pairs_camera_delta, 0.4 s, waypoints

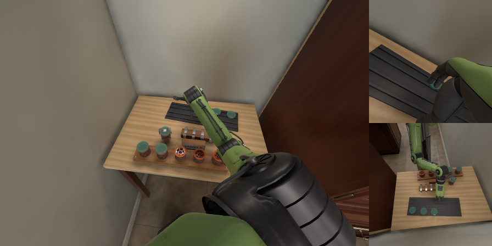R 54 -73 820, 0 65 76, 31 -72 62, 71, tips 15 3 124, 24 90 125, 7 90 125, -10 40 66. Base. Camera 698, 0 -64 -77

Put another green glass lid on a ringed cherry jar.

position x=+74 y=-51 z=+96 rotation rx=+0.6 ry=+4.1 rz=+4.9 grip=-1 thumb thumb_x=+0 thumb_y=+0 thumb_z=+0 index index_x=+0 index_y=+0 index_z=+0 middle middle_x=+0 middle_y=+0 middle_z=+0 ring ring_x=+0 ring_y=-1 ring_z=-1 | base forward=+0 left=+0 turn_left=+0.0
